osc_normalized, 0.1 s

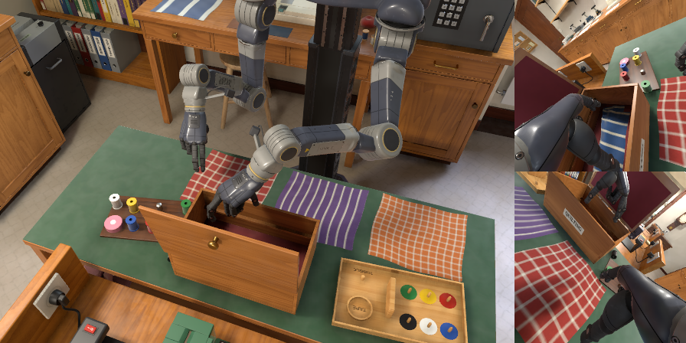R 438 -235 102, 1 -1 -100, 93 37 0, 96, tips 15 -12 123, 24 106 124, 6 106 126, -10 40 66, -21 39 59. L 623 -32 159, 3 -2 -100, -70 71 -4, 96, tips 15 12 123, 24 -106 124, 6 -106 125, -9 -40 66, -22 -39 59. Base. Camera 1195 304 1040, -60 -28 -75, -41 91 -2

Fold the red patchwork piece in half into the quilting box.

[-0.001, -0.006, 0.000, 0.000, 0.000, 0.000, -0.63, 0.000, 0.031, 0.000, 0.000, -0.031, 0.000, 0.000, -0.024, -0.002, 0.000, 0.000, 0.000, 0.000, 0.000, 0.000, -0.053, -0.006, 0.006, 0.000, 0.000, 0.042, -0.60, 0.000, -0.025, 0.000, 0.000, 0.031, 0.000, 0.000, 0.025, 0.000, 0.000, 0.000, 0.000, 0.000, 0.000, 0.000, 0.000, 0.000, 0.000]
